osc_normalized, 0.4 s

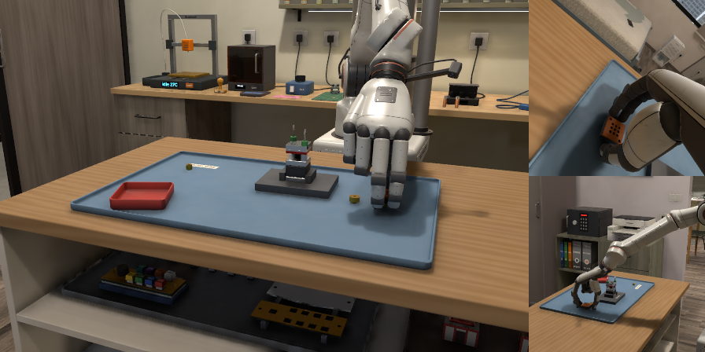R 695 207 31, 2 0 -100, 99 12 2, 53, tips 21 29 177, 34 103 178, 9 104 178, -14 58 91, -31 56 82. Base. Camera 1500 342 312, -87 -40 -30, -42 91 1

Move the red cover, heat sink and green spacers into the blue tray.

[-0.006, 0.001, 0.052, 0.000, 0.000, 0.000, 0.23, 0.000, 0.000, 0.000, 0.000, 0.000, 0.000, 0.000, 0.000, 0.000, 0.000, -0.007, 0.007, 0.002, -0.007, 0.016, 0.000, 0.000, 0.000]
